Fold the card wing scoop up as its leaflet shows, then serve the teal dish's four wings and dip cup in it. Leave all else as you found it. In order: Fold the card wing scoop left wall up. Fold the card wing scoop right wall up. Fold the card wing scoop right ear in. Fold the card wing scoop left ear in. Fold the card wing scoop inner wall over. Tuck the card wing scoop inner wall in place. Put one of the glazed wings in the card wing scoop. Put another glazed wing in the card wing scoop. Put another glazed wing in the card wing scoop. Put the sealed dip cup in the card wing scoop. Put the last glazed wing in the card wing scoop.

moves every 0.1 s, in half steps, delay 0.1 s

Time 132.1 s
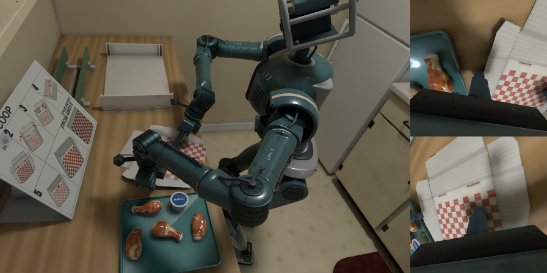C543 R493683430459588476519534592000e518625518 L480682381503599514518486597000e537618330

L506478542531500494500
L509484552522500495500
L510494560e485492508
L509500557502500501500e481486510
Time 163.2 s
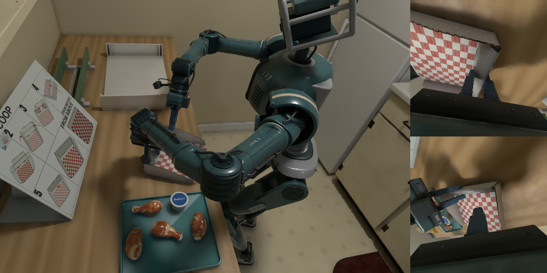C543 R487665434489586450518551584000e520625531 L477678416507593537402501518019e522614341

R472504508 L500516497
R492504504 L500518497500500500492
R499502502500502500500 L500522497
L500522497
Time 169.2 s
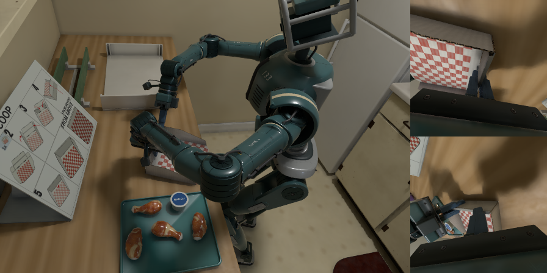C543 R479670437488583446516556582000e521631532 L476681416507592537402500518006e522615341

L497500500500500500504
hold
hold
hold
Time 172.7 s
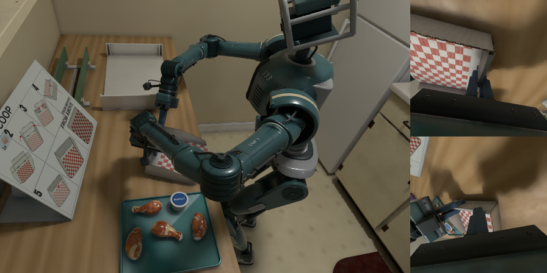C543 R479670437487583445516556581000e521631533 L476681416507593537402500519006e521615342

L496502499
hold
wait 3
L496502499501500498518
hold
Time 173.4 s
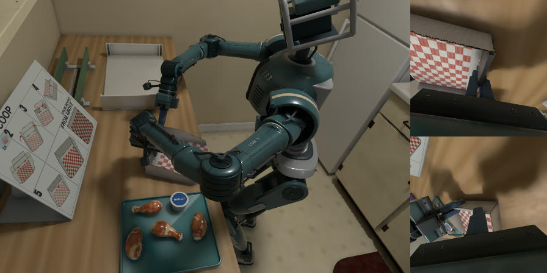C543 R479670437487583445516556581000e521631533 L476681416507593537402500519006e521615342

hold
L497504500500500500500
hold
hold
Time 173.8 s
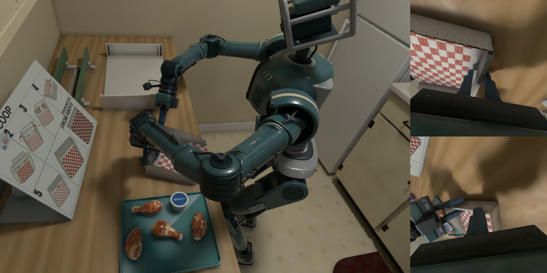C543 R479670437487583445516556581000e521631533 L476680416507592537402500519024e521615342

L495488493
L494464482
R503534503 L493444471
R503508503 L493432465
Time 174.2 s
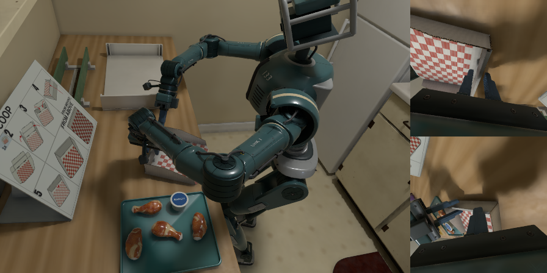C543 R479670437488583445516556581000e521631533 L476675413507592537402500519024e523614341

R516484509513498497540 L501440452496514502536
R541460519520492498540 L514460433489538509500
R571446531527484499540 L527478415484556513500
R596454541534478500540 L534492401482568516500
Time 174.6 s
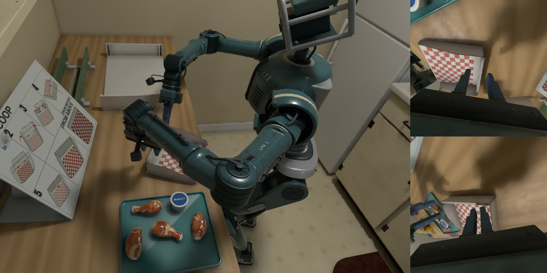C543 R488663441492590457512544589018e521623533 L478663398509595529410496542045e531613335

R609466547540476499540 L533502395480574517500
R615474550541476498540 L535510393479576516500
R611480549538476498540 L532516399479574516500
R600484545535478498540 L529518407480568515500
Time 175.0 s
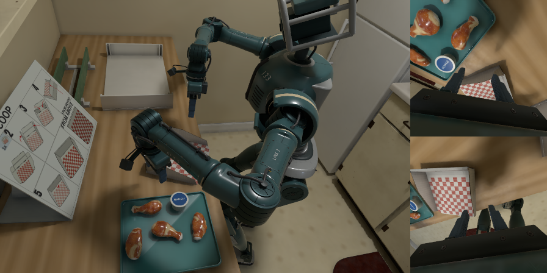C543 R509657450497598480498520598050e522613534 L484664378507599512441494581060e540615330

R581488537530482499540 L523516426484554513500
R559494526523488498540 L515510448488538508500
R536496517513492497538 L509506468493522505500
hold
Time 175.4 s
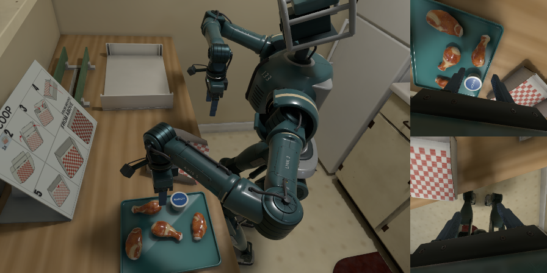C543 R525655456499600499487501599086e522605532 L489667363500600501474500597060e551619325

hold
R500502500501500498500 L499502502498500499500
L500502500
hold
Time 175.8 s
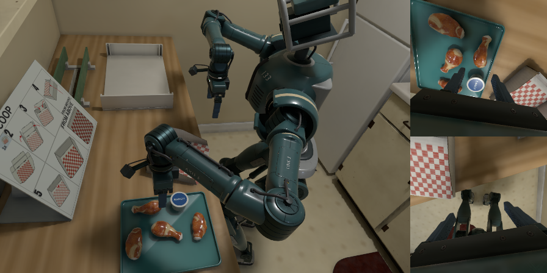C543 R526654457500600500486500599110e522605531 L489667362500600500476500597060e552620324

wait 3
L502500501
R503500500 L503500503
hold
hold
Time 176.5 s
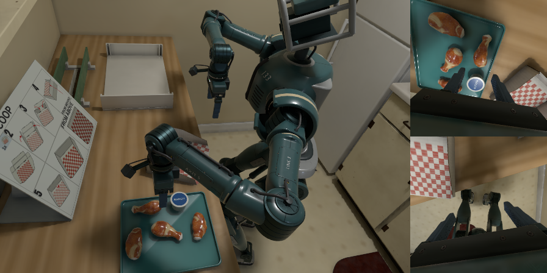C543 R526654457500600500486500599110e522605531 L489667363500600500476500597060e552620324

hold
L485514493502498501500
L471530488
L471546491500498500500
L480554493500498500500
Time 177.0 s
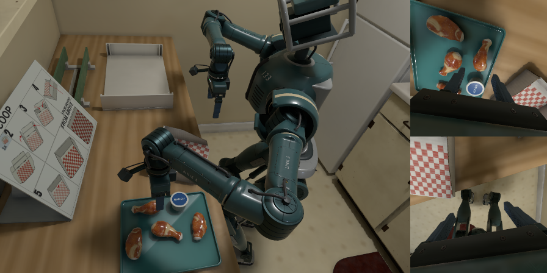C543 R526654457500600500486500599110e522605531 L486670361500600500475500597060e551620325

L490554497
L497546500
L500526500
hold
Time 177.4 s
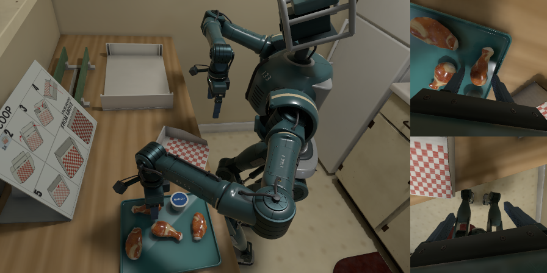C543 R526654457500600500486500599110e522605531 L483682361500600500474500596060e549620326

hold
L500502500500500500497
hold
hold
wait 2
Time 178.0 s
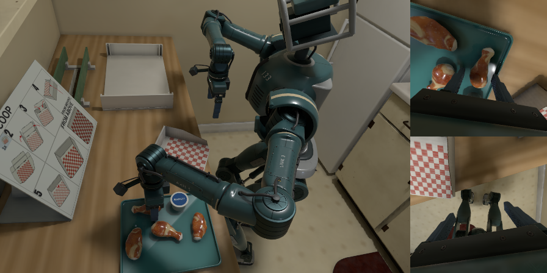C543 R526654457500600500486500599110e522605531 L483682361500600501474499596060e549620326

L501502498500500500497
hold
L500500500500500500497
hold
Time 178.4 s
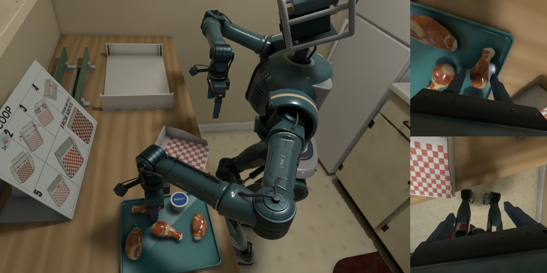C543 R526655457500600500486500599110e522605531 L483682361500600501474499596054e549620325

L500500500500500500497
L500500500
L500500500500500500497
hold
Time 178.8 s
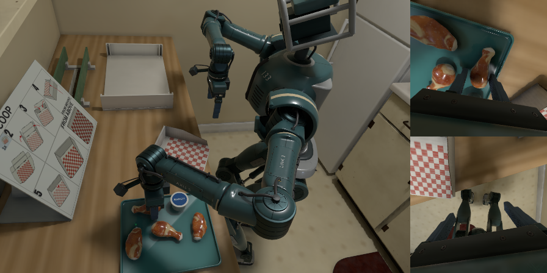C543 R526654457500600500486500599110e522605531 L483682361500600501474499596048e549620325

L500500500500500500497
hold
L500500500500500500497
hold
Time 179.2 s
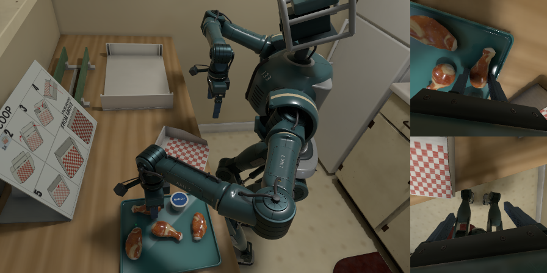C543 R526654457500600500486500599110e522605531 L483682361500600501474499596042e549620325

L500500500500500500497
hold
L500500500500500500497
hold
L500500500500500500497
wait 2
L500480500
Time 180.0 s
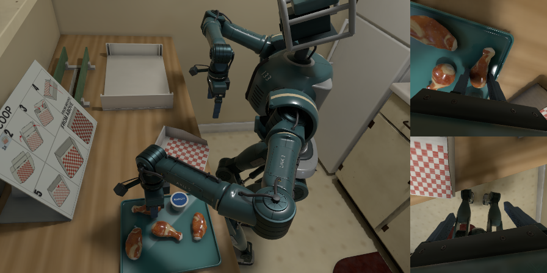C543 R526654457500600500486500599110e522605531 L484682361500600501474499596038e549620325

L499456502
L499430504500506500497
L501420514498514499500
L509446552498522499500
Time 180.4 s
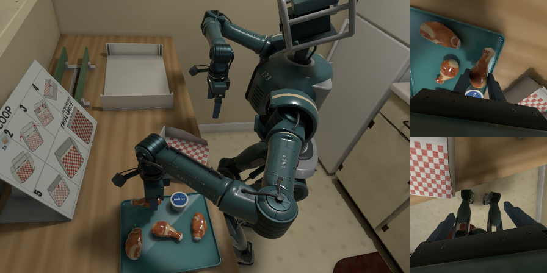C543 R526654457500600500486500599110e522605531 L483671361500600501477499597038e549620325

L515480594500528500500
L518500612500532500500
L520502613500530500500
L519502608500528500500e438480534
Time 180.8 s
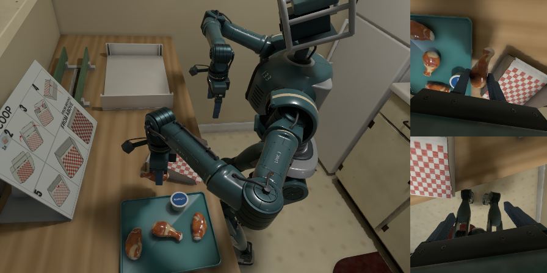C543 R526655457500600500486500599110e522605531 L487666381500600500498500600038e542617328

L516502599500526500500e441474536
L513502578501522498500e450480534
L509502555501516498500e465496523
L505500528e483496511
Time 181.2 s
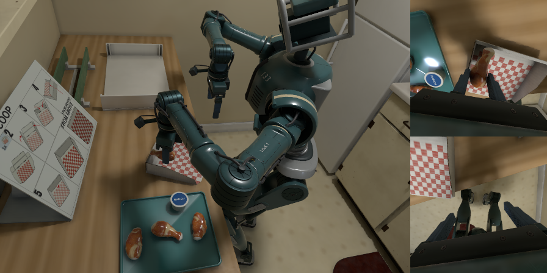C543 R526654457500600500486500599110e522605531 L490667401500600500516500599038e529613336

Le497500500
hold
hold
hold
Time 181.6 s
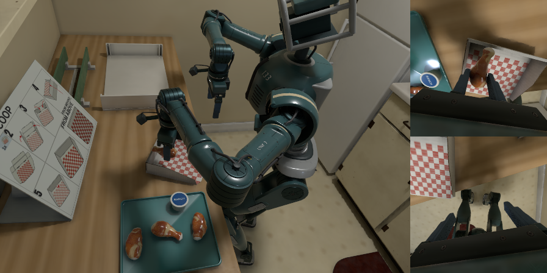C543 R526655457500600500486500599110e522605531 L491667403500600500518500598038e527613338

L499500502
L503510503500502500500
L512528507500504500500
L515546507502504501500
L507558504
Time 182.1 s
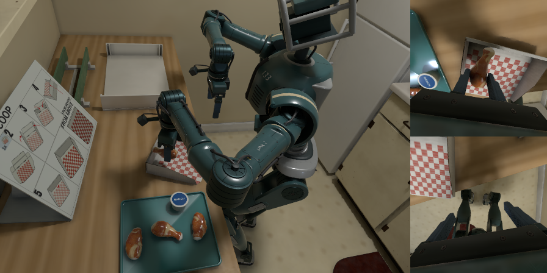C543 R526655457500600500486500599110e522605531 L492670404500600500519500598038e526614338

L502556501500502500500
L500544500
L500528500500500500510
hold
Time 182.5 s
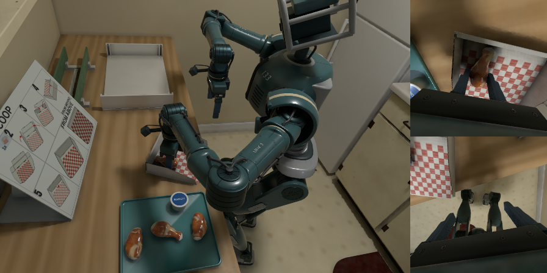C543 R526655457500600500486500599110e522605531 L493681404500600500521500598038e526618338

hold
hold
L500500500
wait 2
L500468500
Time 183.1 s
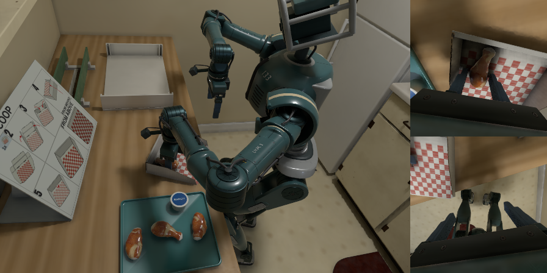C543 R526655457500600500486500599110e522605531 L493683404500600500521500598048e526618338

L500436497e506474500
L501416493
L501412480500500500524
L506438440500502500500
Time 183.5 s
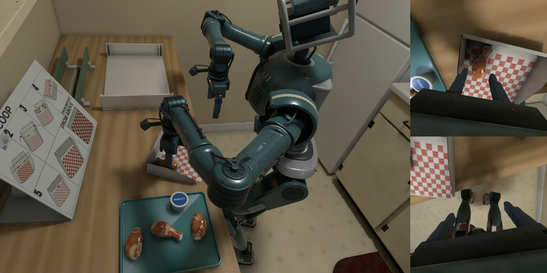C543 R526655457500600500486500599110e522605531 L493671404500600500521500598048e527614337

L510470398498506499500
L510492376498506499500
L510500370500506500500
L513510367498506499500
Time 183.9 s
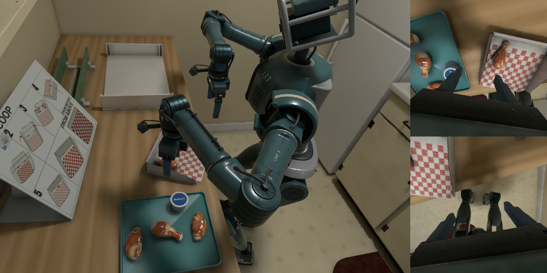C543 R526654457500600500486500599110e522605531 L494662384499600500524500597072e543617328

L513518370498506499500
L512520377498506499500
L510518391498506499500
L507514417
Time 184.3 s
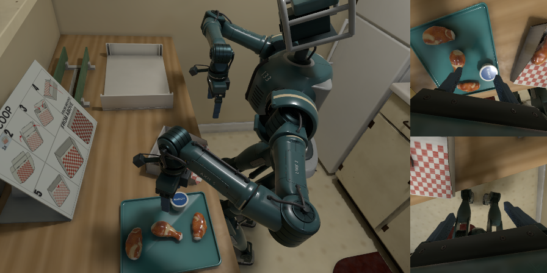C543 R526654457500600500486500599110e522605531 L497665356500600501528499596072e562623322

L505510444497502500500
L500506472
L499502492
L498500499500500500500
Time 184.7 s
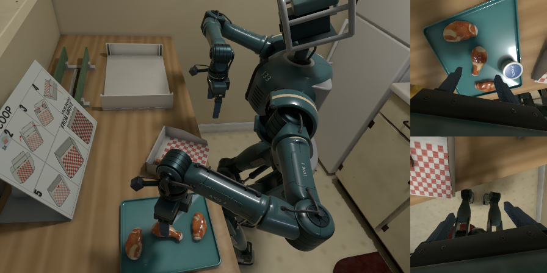C543 R526654457500600500486500599110e522605531 L498667343500600500530500595072e568624322

L500500500
hold
hold
L482514503500492500500
L468530504500486500500
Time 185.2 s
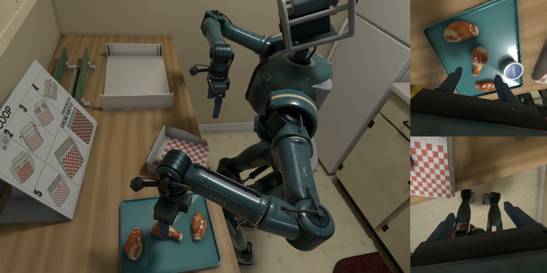C543 R526654457500600500486500599110e522605531 L497667343499600500530500595072e568624322

L471546504500488500500
L480554502500492500500
L492554501
L497546500500498500500
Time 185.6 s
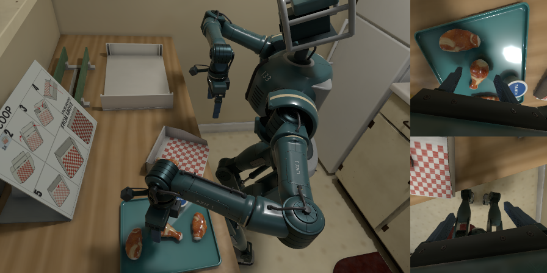C543 R526654457500600500486500599110e522605531 L492679344500600500522500598072e563623322

L500526500
hold
hold
L500500500500500500497
L500500500
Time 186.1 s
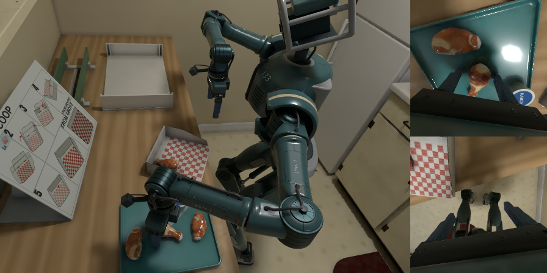C543 R526654457500600500486500599110e522605531 L492682344500600500521500598072e562623322

L500500500500500500497
hold
L500500500500500500497
hold
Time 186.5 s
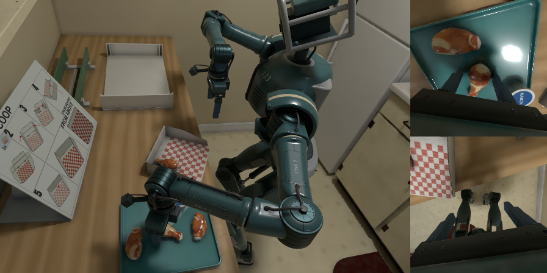C543 R526654457500600500486500599110e522605531 L492682344500600500521500598063e562623322

L500500500500500500497
hold
L500500500500500500497
hold
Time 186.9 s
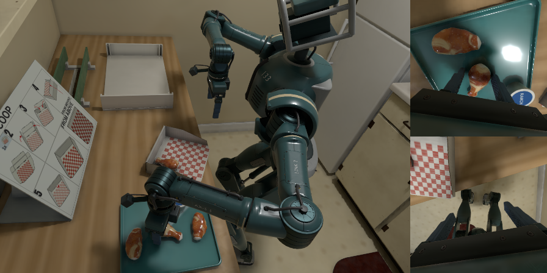C543 R526655457500600500486500599110e522605531 L492682344500600500521500598060e562623322

L500500500500500500497
hold
L500500500500500500497
hold
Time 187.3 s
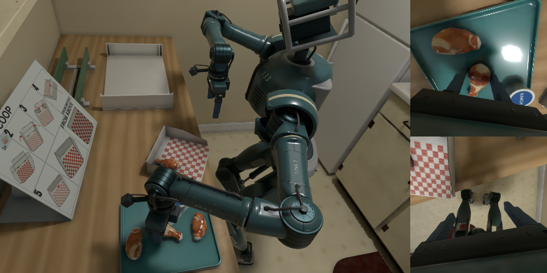C543 R526654457500600500486500599110e522605531 L492682344500600500521500598051e562623322

L500500500500500500497
hold
L500500500500500500497
hold
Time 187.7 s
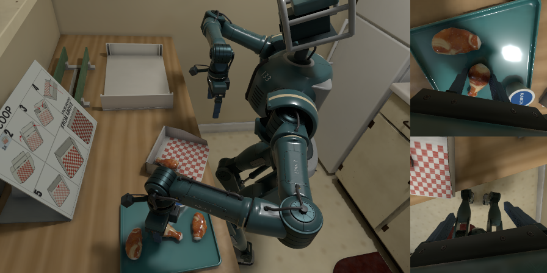C543 R526654457500600500486500599110e522605531 L492682344500600500521500598048e562623322

L500500500500500500497
hold
L500500500500500500497
hold
L500500500500500500497
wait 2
L500476500
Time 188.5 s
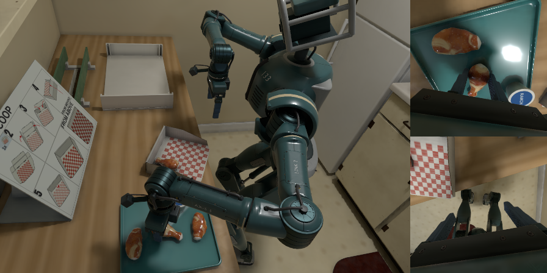C543 R526654457500600500486500599110e522605531 L492682344500600500521500598044e562623322

L500450503500504500500
L504426511500522500500
L508422528500544500500
L520450566500564500500
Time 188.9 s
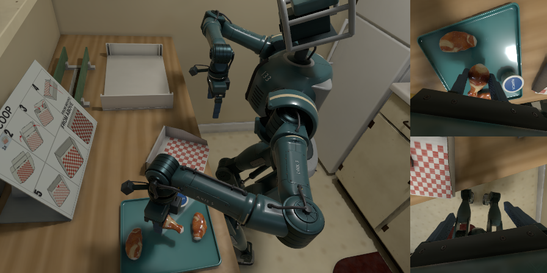C543 R526654457500600500486500599110e522605531 L493668347500600500538500593044e562622322

L532484605500576500500
L537500620498580499500
L538504623500580497500
L539504624501582498500
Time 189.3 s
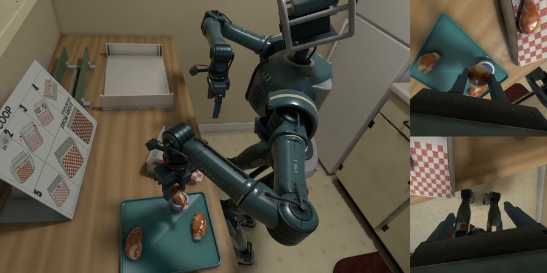C543 R526654457500600500486500599110e522605531 L499666368500600499578501562044e559621323

Re500502500 L539504624501582498500e432478519
L537502620501578498500e419470528
L534500612501574498500e413466539
L529504593501560498500
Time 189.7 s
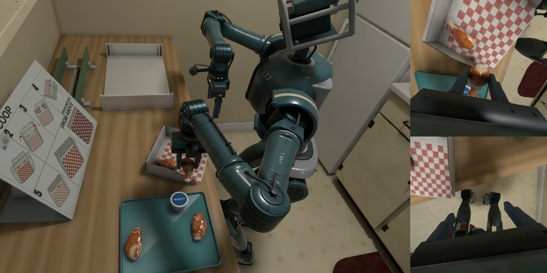C543 R526654457500600500486500599110e522605531 L508667394500600499600500506044e544617327

L520502566501542498500
L512502536501522498500
hold
hold
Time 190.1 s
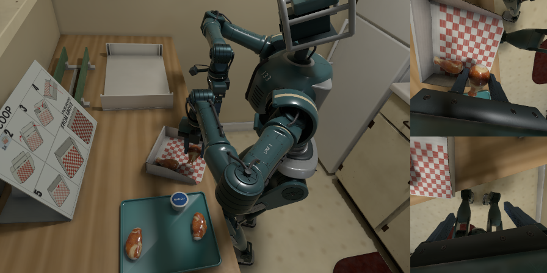C543 R526654457500600500486500599110e522605531 L512667406500600499598500479044e531613334

L500500500
L500504500
L500520500
L498540499
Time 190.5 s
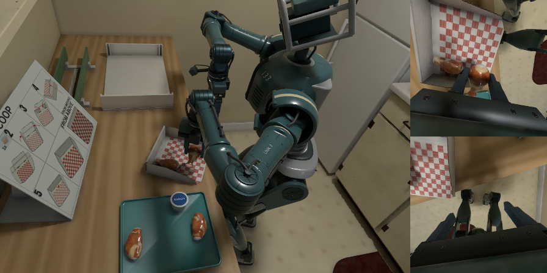C543 R526654457500600500486500599110e522605531 L512668406500600500598500480044e532613334

L498554499
L497556500502498501500
L498546499
L498534499500500500510
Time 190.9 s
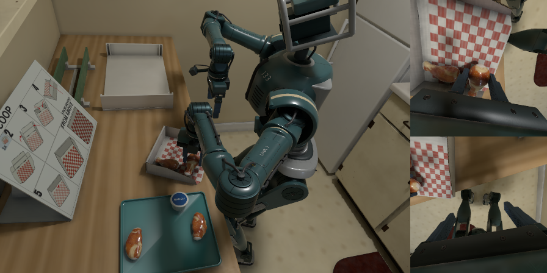C543 R526655457500600500486500599110e522605531 L511679406500600500598500480044e531617334

L498518499
hold
L500500500
hold
hold
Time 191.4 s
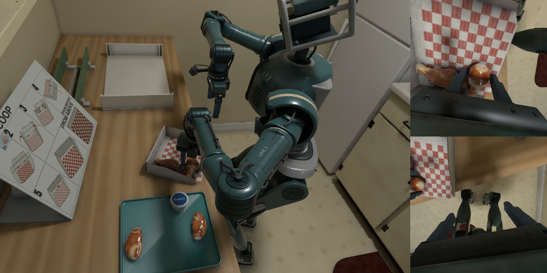C543 R526655457500600500486500599110e522605531 L511683406500600500598500480054e531618334

L500468500
L501434498
L502414491
L504412477500498500512
